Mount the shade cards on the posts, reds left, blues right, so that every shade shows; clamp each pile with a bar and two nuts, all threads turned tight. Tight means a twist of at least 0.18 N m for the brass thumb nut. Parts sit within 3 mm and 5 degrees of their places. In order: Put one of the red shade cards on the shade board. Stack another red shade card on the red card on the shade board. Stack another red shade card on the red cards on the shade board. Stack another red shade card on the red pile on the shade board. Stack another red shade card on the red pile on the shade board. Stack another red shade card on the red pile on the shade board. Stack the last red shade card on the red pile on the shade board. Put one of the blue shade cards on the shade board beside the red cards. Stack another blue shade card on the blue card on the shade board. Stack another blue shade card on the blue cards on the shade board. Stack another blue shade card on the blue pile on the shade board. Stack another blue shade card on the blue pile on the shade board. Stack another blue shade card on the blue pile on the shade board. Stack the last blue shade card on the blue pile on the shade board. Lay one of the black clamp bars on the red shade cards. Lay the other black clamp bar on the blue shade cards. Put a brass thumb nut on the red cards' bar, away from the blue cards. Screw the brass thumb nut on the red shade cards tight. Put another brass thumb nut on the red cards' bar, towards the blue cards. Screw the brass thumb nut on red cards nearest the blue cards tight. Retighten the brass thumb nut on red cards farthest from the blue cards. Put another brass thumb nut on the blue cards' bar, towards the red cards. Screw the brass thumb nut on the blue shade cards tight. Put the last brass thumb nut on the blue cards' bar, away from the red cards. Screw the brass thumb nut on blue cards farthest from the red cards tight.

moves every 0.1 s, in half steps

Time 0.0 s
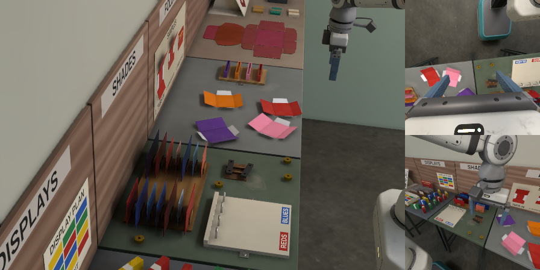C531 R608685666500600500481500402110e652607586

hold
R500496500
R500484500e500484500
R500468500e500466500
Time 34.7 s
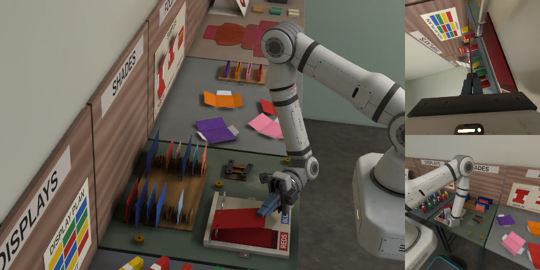C531 R550746563441516421522598503002e562648625

hold
hold
hold
R501500502500502500500
R502502503
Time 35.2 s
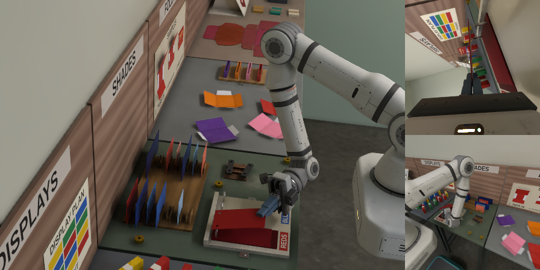C531 R550746563440516421522598503002e562648625

R501508502
R500512500
R500516500
R501516502
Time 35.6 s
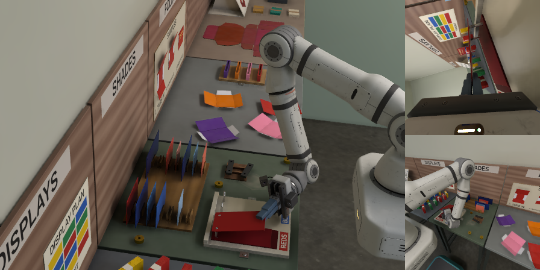C531 R550749564440515421522598503002e561651626

hold
R500502500
hold
hold
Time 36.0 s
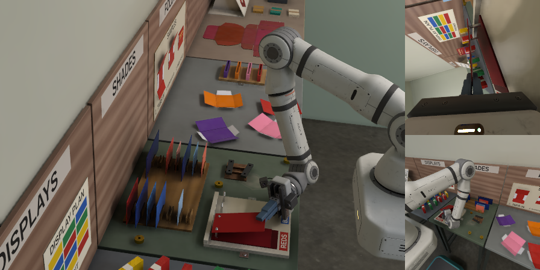C531 R550750564440516421522598503002e561652626

R500500500500500500511
hold
hold
hold
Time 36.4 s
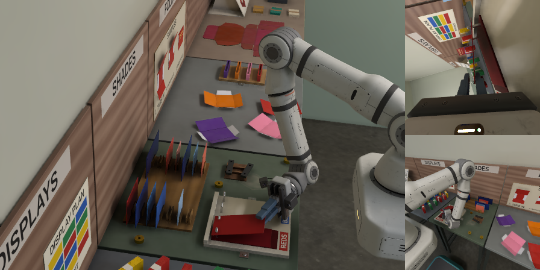C531 R550750564440516421522598503013e561652626

R500500500500500500540
R504500500500500500540
R506500499500500500540
R512498497500500500539
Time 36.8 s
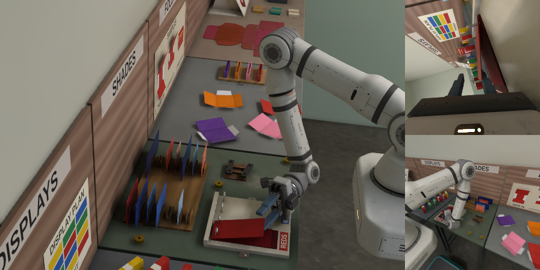C531 R551750563440516421522598503044e561653627

R517498497
R521500497
R521500497
R521500497
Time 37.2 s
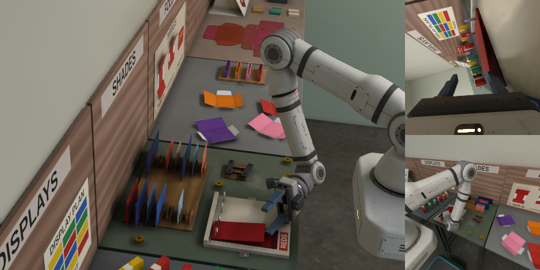C531 R555750563440516421522598503070e562654629

R521498497500500500460
R515496498502496503460
R505496501507492508460
R489492504514488512460
